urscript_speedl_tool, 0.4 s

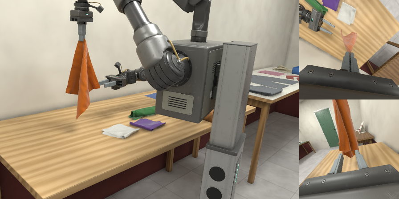R -218 339 1373, -59 5 -80, -80 0 60, 37. L -299 105 1268, 0 100 0, -36 0 -93, 2. Base. Camera 1346, 2 28 96, 100 -7 0

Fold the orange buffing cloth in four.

speedl(in_tool([0.000, 0.008, -0.009, -0.23, 0.00, 0.01]), a=5) # right
rq_move(170) # right
speedl(in_tool([0.001, 0.001, 0.001, 0.00, 0.00, -0.45]), a=5) # left
rq_move(243) # left
set_base([0.000, 0.000, 0.000])
